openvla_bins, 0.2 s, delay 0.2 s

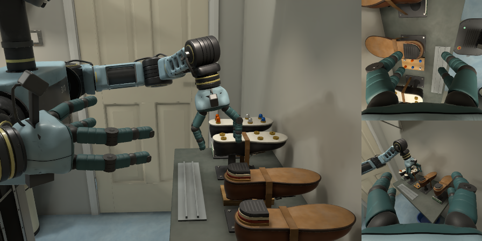R -98 10 458, 68 -18 71, 72 35 -60, 112, tips 19 -66 131, 19 66 131, -19 66 131, -19 -66 131. L 97 47 798, 21 96 20, -98 20 6, 74, tips 19 46 131, 19 -45 131, -19 -45 131, -19 45 131. Base. Camera 541, -3 -95 -31

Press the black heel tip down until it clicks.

128 128 128 128 128 128 255 128 128 128 128 128 128 128 128 128 128 128 128 116 128 127 127 129 127 172 128 128 128 128 128 128 128 128 128 128 128 128 128 128 128
